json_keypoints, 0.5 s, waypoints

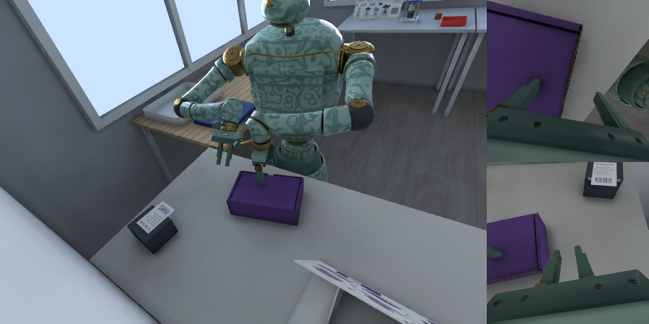R 482 -174 903, 69 -3 -73, 5 -99 9, 26. L 458 -14 868, 1 0 -100, -100 -6 -1, 100. Base. Camera 1076 256 1508, -66 -38 -65, -37 91 -15
{"right": {"points": [399.6, -170.0, 990.2, 480.7, -150.7, 900.9, 483.1, -196.4, 905.0]}, "left": {"points": [457.2, -13.8, 988.3, 398.4, -17.6, 867.7, 518.2, -10.1, 868.8]}, "base": [0.0, 0.0, 0.000]}

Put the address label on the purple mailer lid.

{"right": {"points": [420.3, -235.6, 994.9, 507.0, -208.5, 912.8, 519.5, -254.0, 925.5]}, "left": {"points": [488.0, 31.2, 1020.0, 451.1, 21.8, 900.3, 524.7, 26.5, 900.0]}}
